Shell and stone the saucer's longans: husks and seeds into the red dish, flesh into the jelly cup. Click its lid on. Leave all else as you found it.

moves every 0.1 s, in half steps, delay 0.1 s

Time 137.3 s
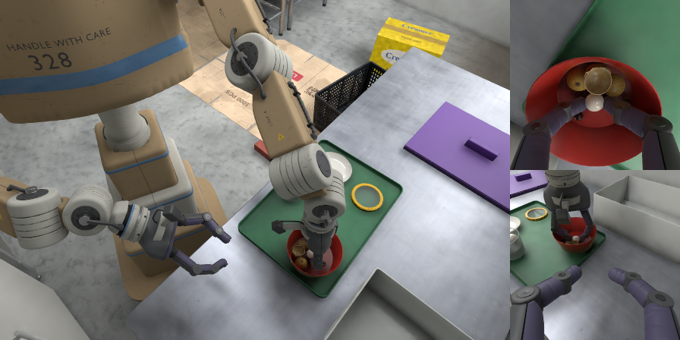C555 R484648310586551492491500400029t500477646i500523647e371626331 L531676320507600496496504600015t500516645i500484646e500592371

L498480506
L497480508
hold
hold
hold
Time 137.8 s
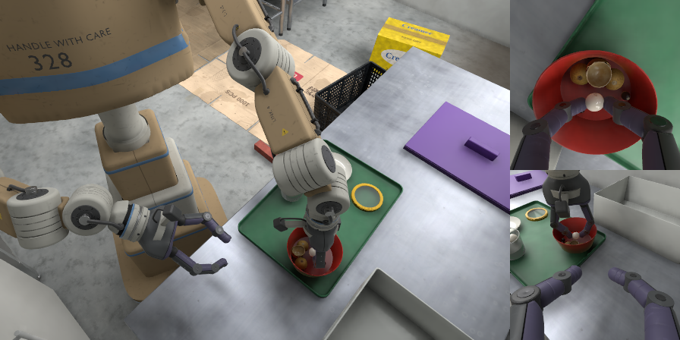C555 R484648310586551492491500400029t500477646i500523647e371626332 L532673320507600496496504600015t500516646i500484646e500590371

hold
hold
L495494510
hold
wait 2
L495482508e508488501
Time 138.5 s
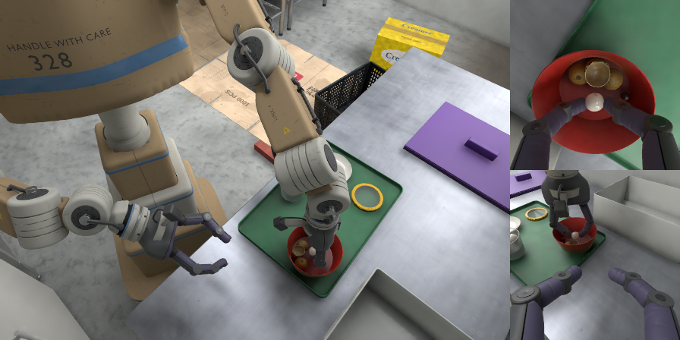C555 R484648310586551492491500400029t500477646i500523647e371626332 L532673320507600496496504600015t500516646i500484646e500590371

L495466510500498500500e524468506
L495454516498496502500e551454519
L494452524496492504500e572448536
L490456537491484509500
L485464547485476513500
